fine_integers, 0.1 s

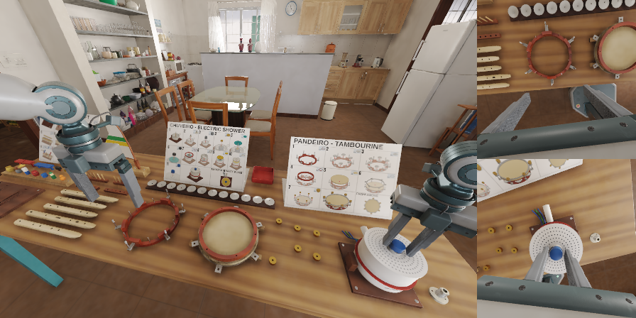R 453 -364 150, 0 0 -100, -45 -89 0, 38. L 419 397 236, 0 0 -100, 0 -100 0, 128. Base. Camera 142 13 586, 82 13 -55, 15 -99 0
45293,-36422,14994,30529,-7307,13,3805,41857,39687,23646,31409,15,-25,12800,0,0,0

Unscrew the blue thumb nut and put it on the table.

45297,-36466,15014,27052,-15911,-15,3805,41856,39683,23652,31410,15,-9,12800,-11,-6,0
